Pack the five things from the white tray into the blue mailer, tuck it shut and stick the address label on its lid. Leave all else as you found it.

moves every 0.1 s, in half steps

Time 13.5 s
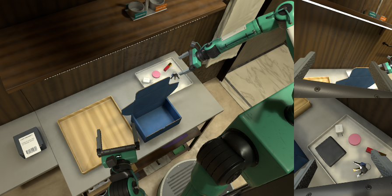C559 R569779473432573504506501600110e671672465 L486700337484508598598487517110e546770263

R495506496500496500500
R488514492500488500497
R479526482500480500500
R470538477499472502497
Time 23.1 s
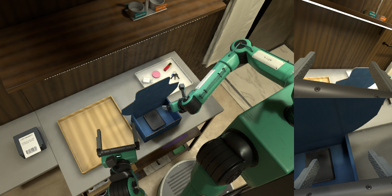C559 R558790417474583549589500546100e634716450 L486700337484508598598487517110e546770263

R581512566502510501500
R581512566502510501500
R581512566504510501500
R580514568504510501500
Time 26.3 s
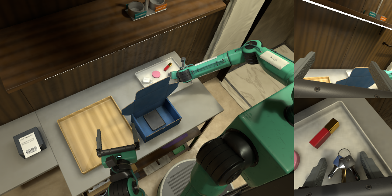C559 R571820489488579560598500519067e652721454 L486700337484508598598487517110e546770263

R503496499500500500460
R504496499500500500460
R504498499500500500460
R503502499500500500475
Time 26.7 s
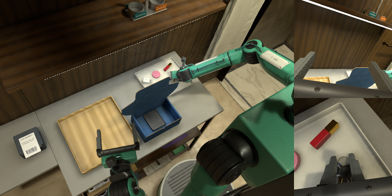C559 R571820489488579561598500519024e652721455 L486700337484508598598487517110e546770263

hold
hold
R501488498
R503470497
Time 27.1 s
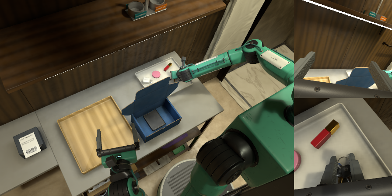C559 R571818489488579560598500519024e653721455 L486700337484508598598487517110e546770263

R511440491
R524422479500498500500
R547432457500496500500
R563456435500492500500e561468519
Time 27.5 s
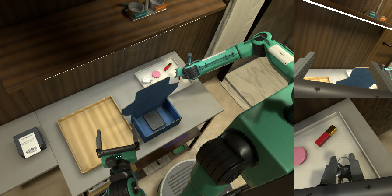C559 R577805482487579560598500522024e661713460 L486700337484508598598487517110e546770263

R557470416500490500500
R540474404500492500500
R524476394500492500500
R514476391500492500500
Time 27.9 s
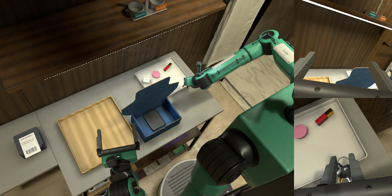C559 R585799461482579559596500528024e670710461 L486700337484508598598487517110e546770263

R503476393500492500500
R494478394500490500500e464510494
R478480397500490500500
R459482403500490500500
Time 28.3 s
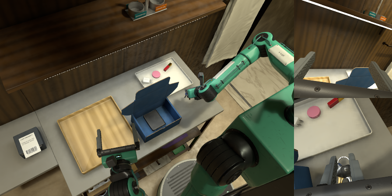C559 R582794439478579558594500535024e663713460 L486700337484508598598487517110e546770263

R438486411500490500500
R423490423500490500500
R416494431498490499500
R412494436500490500500
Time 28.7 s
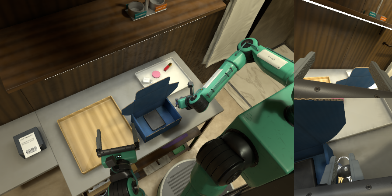C559 R565793422474579556591500542024e645718454 L486700337484508598598487517110e546770263

R411494440500492500500e411508459
R411496440499492502500
R410494441499490502500
R413494440500490500500
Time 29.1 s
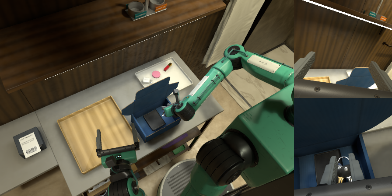C559 R547792411471579554588500547024e626720443 L486700337484508598598487517110e546770263

R414494443500490500500
R422496445499492502500
R440496458499494502500
R464496475
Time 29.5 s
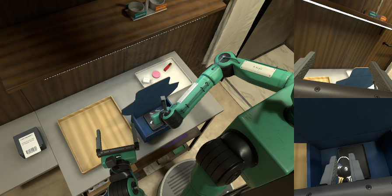C559 R529792399468579553585499552024e613721432 L486700337484508598598487517110e546770263

R487496489499498502500
hold
hold
R502498501
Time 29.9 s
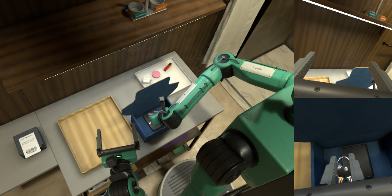C559 R528791398467579552585500553024e611721431 L486700337484508598598487517110e546770263

R500500500
R499510502
R500524506
R497546514
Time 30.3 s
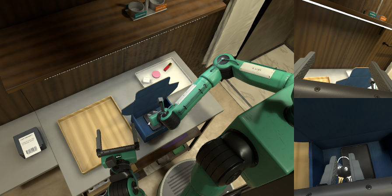C559 R527795400468579552585500553024e611723430 L486700337484508598598487517110e546770263

R494564517
R492570518
R492564516500500500500
R496548511
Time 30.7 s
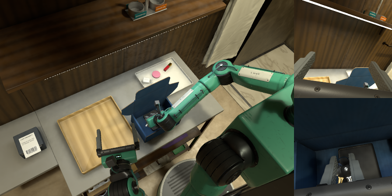C559 R525810404468579552585500552024e612729426 L486700337484508598598487517110e546770263

R498534506e493512485
R499524504
R501518503500500500529
R504510501
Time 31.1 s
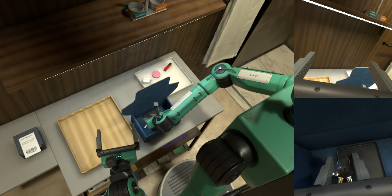C559 R525816404468579552585500552049e611732424 L486700337484508598598487517110e546770263

hold
hold
hold
hold
R504484495
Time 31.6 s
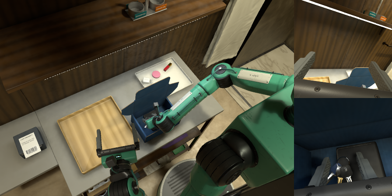C559 R525816404468579552585500552053e611732423 L486700337484508598598487517110e546770263

R508466490
R512438483
R517414476
R525402477
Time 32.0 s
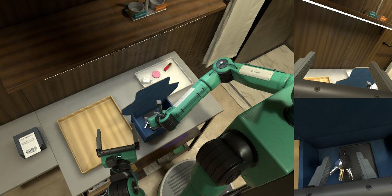C559 R527801400468579552585500553053e612727428 L486700337484508598598487517110e546770263

R536408487502498501500
R555438517501488503500
R575472547501480503500e567462576
R583496565501478503500e583464577
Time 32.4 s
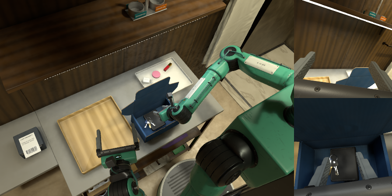C559 R540790406461578549579501561053e620718440 L486700337484508598598487517110e546770263

R585504567501476503500
R583508565503476503500
R583508565503476503500
R583508567502476501500
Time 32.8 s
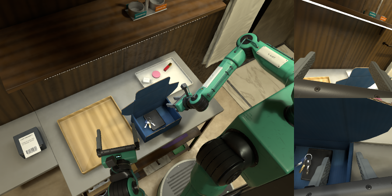C559 R558792420451576543567501574053e642712455 L486700337484508598598487517110e546770263

R580508568501476503500
R574512574501474503500
R563514581501472503500
R541518588501472503500
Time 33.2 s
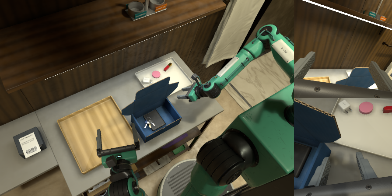C559 R572795437442575533551502586053e665703463 L486700337484508598598487517110e546770263

R520524594503472503500e554468510
R496526598503474503500
R475524597501474503504
R460520592501474503500
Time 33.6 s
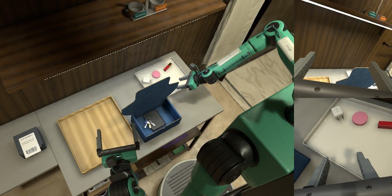C559 R570800456436573523535501594056e672698464 L486700337484508598598487517110e546770263

R450516589501476503511
R442510583501476503500
R435502579501476503510
R431498571501476503500
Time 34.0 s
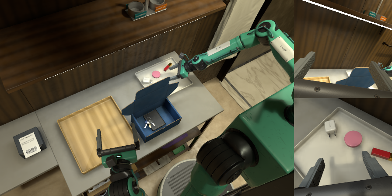C559 R555803477431572510515501599077e661697463 L486700337484508598598487517110e546770263

R434496564501478503503
R452496547501484503500
R471496528502490501500
R489496513502496501500
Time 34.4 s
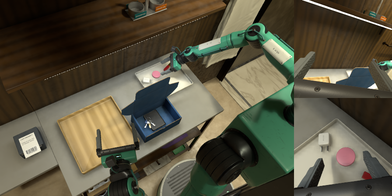C559 R545803486430571502503500600080e649700460 L486700337484508598598487517110e546770263

hold
hold
hold
R496510499
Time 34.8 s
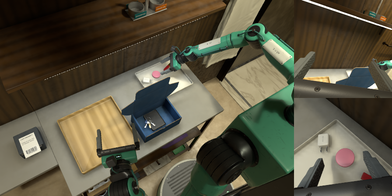C559 R545803486429571503504500600080e649700460 L486700337484508598598487517110e546770263

R487524500
R477540498
R475548500
R479546499499500502500
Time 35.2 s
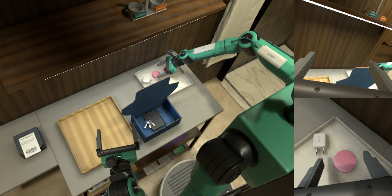C559 R540812486429571502503500600080e643709456 L486700337484508598598487517110e546770263

R485538499
R492530499
R496522499
R500512500
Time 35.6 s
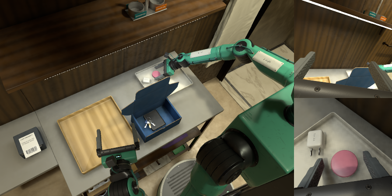C559 R538819486429570502503500600080e639718451 L486700337484508598598487517110e546770263

hold
hold
R503496499500500500469
hold
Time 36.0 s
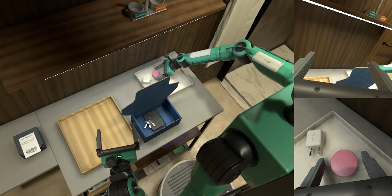C559 R538819486429570502503500600063e638718451 L486700337484508598598487517110e546770263

hold
hold
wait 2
R503484499
R503468499
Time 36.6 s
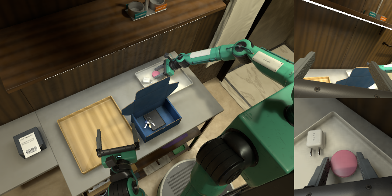C559 R538818486429570502503500600055e639717451 L486700337484508598598487517110e546770263

R512442496500502500500
R525428488500506500500
R552442473500512500500
R575468454500518500500
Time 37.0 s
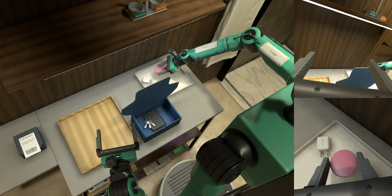C559 R541806485429571505507500600055e647703459 L486700337484508598598487517110e546770263

R587482445499522502500
R585486443499524502500e589492518
R575486435500524500500e577504510
R568484426498524499500
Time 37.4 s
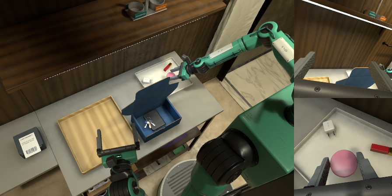C559 R561803471432570519526500596055e666700464 L486700337484508598598487517110e546770263

R557478420498524499500
R551476414500524500500
R541474411500524500500
R535472411500526500500
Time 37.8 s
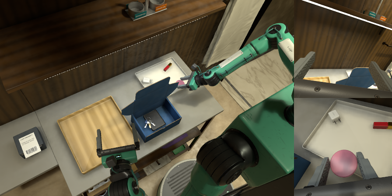C559 R572797453436571531543500590055e676702464 L486700337484508598598487517110e546770263

R521474408500526500500
R502476408500528500500
R476482411500530500500
R453486422502528501500
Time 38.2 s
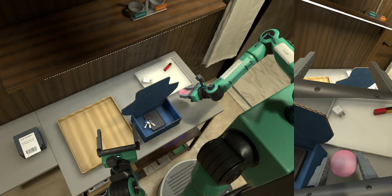C559 R573793434444571543561500579055e669711461 L486700337484508598598487517110e546770263

R433492430502526501500
R423494442500526500500
R419496447500524500500e388538451
R421496447500524500500
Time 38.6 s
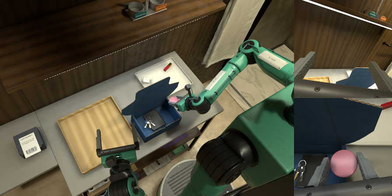C559 R557792420454571553576500566055e645721452 L486700337484508598598487517110e546770263

R425496449500522500500
R430496452502520501500
R449496465501514503500
R469496479499510502500
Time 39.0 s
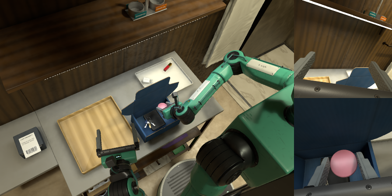C559 R542791411462570560584499554055e627727440 L486701337484508598598487517110e546770263

R489498490
hold
hold
hold
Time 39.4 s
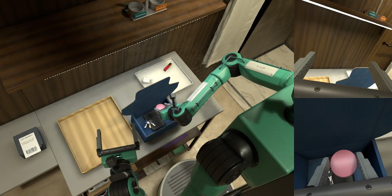C559 R540791409463571560585500552055e625728438 L486700337484508598598487517110e546770263

R502510501
R501524504498500499500
R498544506496500499500
R497560508495500496500
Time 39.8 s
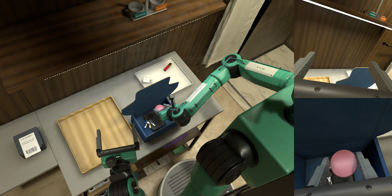C559 R539797410464572560586500552055e626730437 L486700337484508598598487517110e546770263

R497564508495500496500
R497556508494500498500
R500542506496500499500
R501528504498500499500
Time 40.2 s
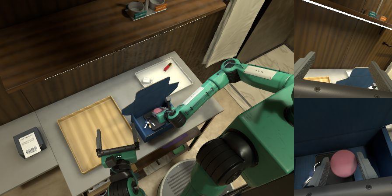C559 R538809412466575557586500552055e626735434 L486700337484508598598487517110e546770263

R502522501498500499500
R500518500498500499511
R500510500
hold
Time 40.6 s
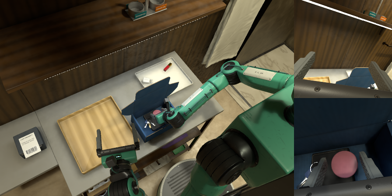C559 R538813412467576556586500552066e626737432 L486700337484508598598487517110e546770263

hold
hold
hold
R506484496
R508466490
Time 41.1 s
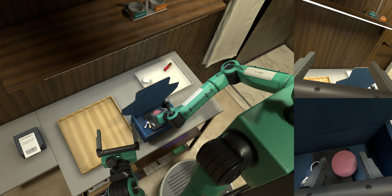C559 R538811412466576556586500552066e626737433 L486700337484508598598487517110e546770263

R512442483
R519420477e496468524
R529410476
R541412487502498501500
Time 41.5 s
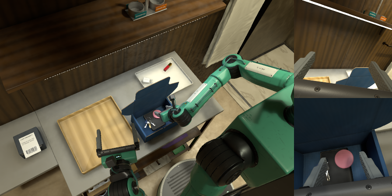C559 R543795407466575556585500552066e627731438 L486700337484508598598487517110e546770263

R562442511501496503500
R582476537501494503500
R592496553502492501500
R591504555502492501500
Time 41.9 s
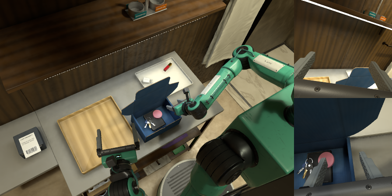C559 R560790415462574555583500556066e641725448 L486700337484508598598487517110e546770263

R591508555502492501500
R592508553502492501500
R590506552500492500500
R590506557500494500500e602462529
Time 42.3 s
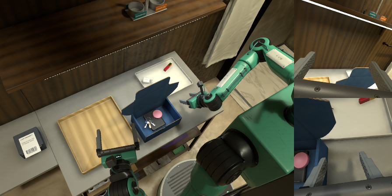C559 R579791428458574553579501561066e663720457 L486700337484508598598487517110e546770263

R587508560502494501500e602460523
R580510563502492501503e601460514
R556510577502490501500e590458510
R530512591502490501506e565458508
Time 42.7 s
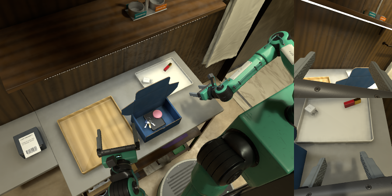C559 R593794443454573551575500566074e684711461 L486700337484508598598487517110e546770263

R496514596502490501500e532466507
R469512595501490503504e499470508
R453512592501492503500e480480508
R448510588502492501505
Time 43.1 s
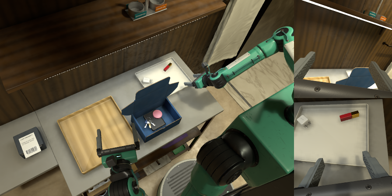C559 R586797464450572549570501571083e686705462 L486700338484508598598487517110e546770263

R447510585502492501500
R447510587502492501505
R447512587502492501500
R447510585501492503504
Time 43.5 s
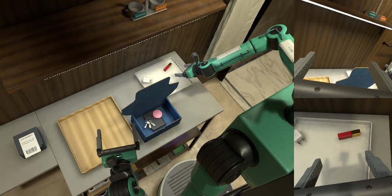C559 R575800481447571546566500575088e677703463 L486700337484508598598487517110e546770263

R450510582501494503500
R454508577502494501500
R466506556
R480502533500496500500
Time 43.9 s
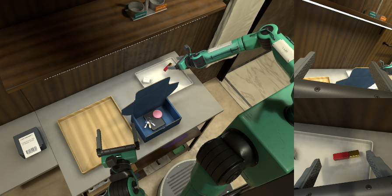C559 R564802498445571544563500578092e666703463 L486700337484508598598487517110e546770263

R494500513
R501498503500500500503
hold
hold
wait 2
